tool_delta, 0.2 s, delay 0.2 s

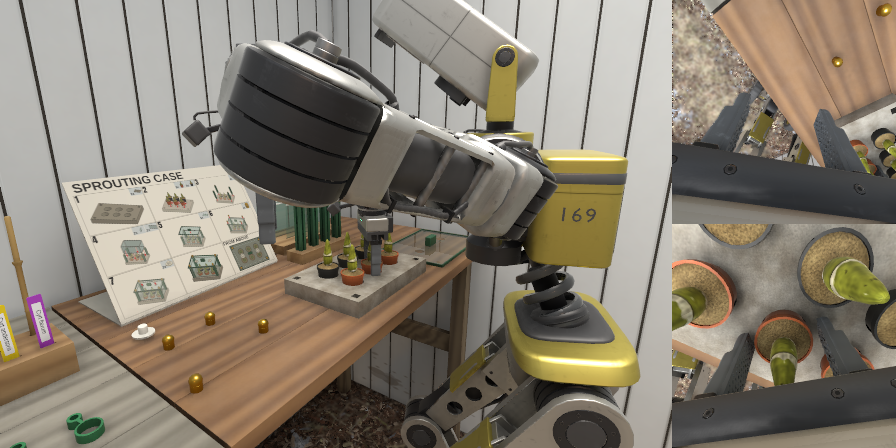R 76 306 814, 0 100 0, -12 0 99, 64. L -99 135 515, 0 100 0, -13 0 99, 64. Base. Camera 1156, -1 25 97, 100 2 0

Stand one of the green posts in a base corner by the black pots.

R500500441500500499500 L500500500500500500500 B500500500
